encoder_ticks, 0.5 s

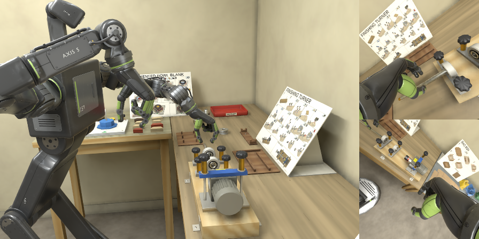R joints 127 68 -99 111 104 -94 27, 386 -300 1168, -33 -10 -94, 90 27 -34, 26, tips 15 18 124, 15 75 126, 7 44 74, -10 40 66, -22 39 60. L joints 62 45 -70 111 37 -82 79, 519 177 934, 3 -9 -100, -97 -25 0, 30, tips 15 -24 124, 24 -70 125, 6 -69 125, -10 -40 66, -22 -39 59. Torso joints 450. Base. Camera 677 -1043 1407, -21 93 -29, 98 20 -5
3490,2823,925,3311,3232,984,2356,26,15,18,124,15,75,126,7,44,74,-10,40,66,-22,39,60,2752,2565,1248,3316,2464,1114,2942,30,15,-24,124,24,-70,125,6,-69,125,-10,-40,66,-22,-39,59,450,0,0,2048

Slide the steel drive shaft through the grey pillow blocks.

3489,2822,925,3310,3232,984,2355,26,15,19,124,15,75,126,7,44,73,-10,40,65,-21,39,60,2696,2683,1285,3336,2511,1270,2894,40,15,-19,124,24,-74,125,6,-74,125,-10,-40,66,-21,-39,60,450,0,0,2048
